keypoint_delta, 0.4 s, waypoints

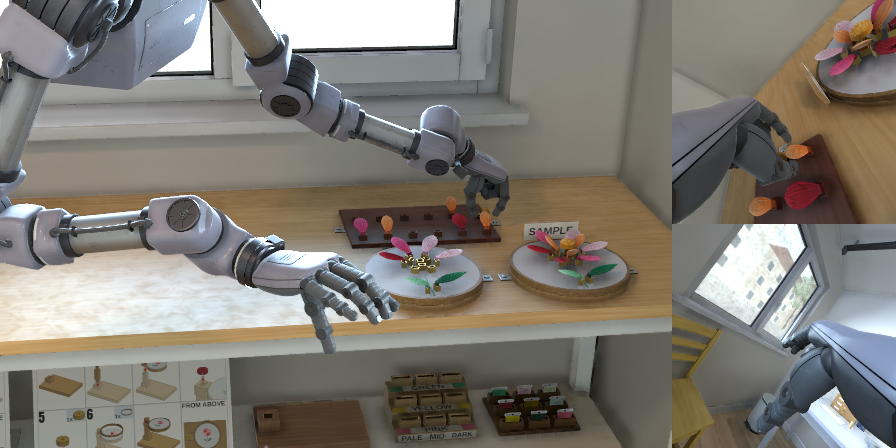R 37 678 1217, 60 71 -36, 59 -70 -40, 96, tips 15 -12 123, 26 105 124, 5 106 125, -16 106 122, -40 102 103. L 313 876 2054, 1 98 19, -95 7 -31, 16, tips 15 -25 124, 22 -68 126, 5 -43 74, -11 -40 66, -27 -37 59. Base. Camera 930, 1 41 91, 100 -2 0

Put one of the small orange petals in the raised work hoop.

R500500500 L500505500510500503492502496t500495500i499508500m500500500r500500501l500500500 B500500500
